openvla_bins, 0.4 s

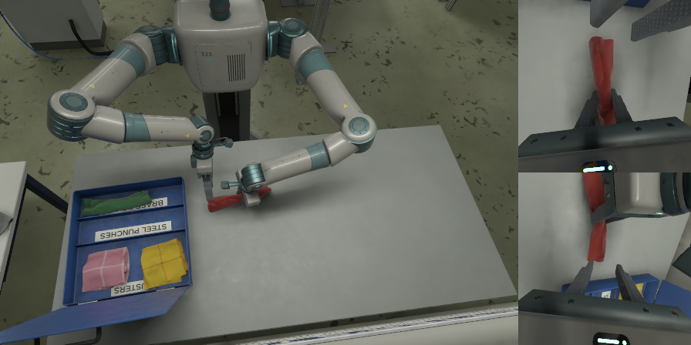R -178 66 1138, 1 76 65, 12 65 -75, 54. L -67 95 1217, -20 32 93, -30 -92 25, 30. Base. Camera 2045, 4 -45 -89

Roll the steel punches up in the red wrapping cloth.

133 128 131 119 130 127 107 128 126 122 171 123 147 40 128 128 128
